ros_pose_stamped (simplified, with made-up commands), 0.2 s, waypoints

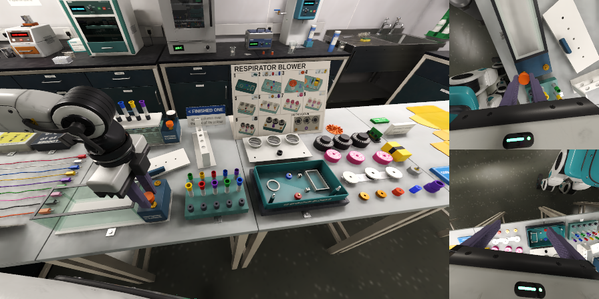R 320 -380 367, 0 0 -100, 0 100 0, 128. L 318 245 126, 0 0 -100, 99 10 0, 28. Base. Head 9 46. Camera 150 13 514, 69 11 -71, 16 -99 0
right_pose: {position: {x: 0.3200, y: -0.3798, z: 0.3668}, orientation: {x: 0.000, y: 1.000, z: 0.000, w: 0.000}}
right_gripper: {position: 0.1280}
left_pose: {position: {x: 0.3179, y: 0.2450, z: 0.1262}, orientation: {x: 0.670, y: 0.743, z: -0.001, w: 0.000}}
left_gripper: {position: 0.0285}
base: {forward: 0.0000, left: 0.0000, turn_left: 0.000}
head: {pan: 0.158, tilt: 0.796}

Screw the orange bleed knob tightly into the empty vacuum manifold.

left_pose: {position: {x: 0.3169, y: 0.2448, z: 0.1242}, orientation: {x: 0.653, y: 0.757, z: -0.001, w: 0.000}}
left_gripper: {position: 0.0246}
head: {pan: 0.159, tilt: 0.796}
